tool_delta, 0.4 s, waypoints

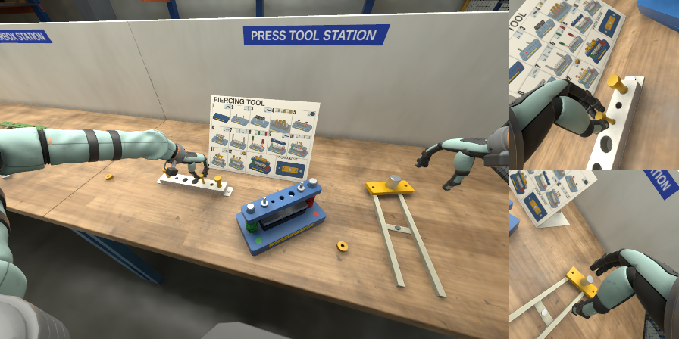R 404 298 292, 0 100 0, -2 0 100, 61, tips 12 3 104, 20 76 106, 5 76 106. L -205 447 459, 0 100 0, -73 0 -68, 11, tips 13 -25 105, 20 -48 106, 5 -48 105. Base. Camera 518, -2 68 73, 100 3 0

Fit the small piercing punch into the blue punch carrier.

R500500500500500500499t500499500i500500500m500500500 L500500485500500500489t501486496i499504498m500505497 B500500500
